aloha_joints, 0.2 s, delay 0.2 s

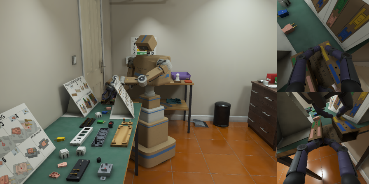R joints 12 0 -28 92 -14 -23 114, 504 22 19, 74 62 -25, 56 -78 -29, 0, tips 0 -6 145, 0 8 145. L joints 59 -14 -59 52 13 -79 149, 615 38 48, 68 20 -70, 28 -96 0, 12, tips 0 15 146, 0 -14 147. Torso joints 415. Base. Camera 1580 1735 587, -61 -75 -24, -78 63 0
[1.024, -0.237, -1.031, 0.899, 0.222, -1.372, 2.602, 0.09, 0.000, 0.015, 0.146, 0.000, -0.014, 0.147, 0.203, -0.004, -0.494, 1.600, -0.238, -0.402, 1.986, 0.00, 0.000, -0.006, 0.145, 0.000, 0.008, 0.145, 0.415, 0.000, 0.000, 0.000]

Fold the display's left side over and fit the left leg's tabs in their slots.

[1.024, -0.241, -1.029, 0.883, 0.217, -1.368, 2.601, 0.11, 0.000, 0.016, 0.147, 0.000, -0.014, 0.146, 0.209, 0.017, -0.531, 1.574, -0.197, -0.344, 1.870, 0.00, 0.000, 0.016, 0.131, 0.000, -0.025, 0.122, 0.414, 0.000, 0.000, 0.000]
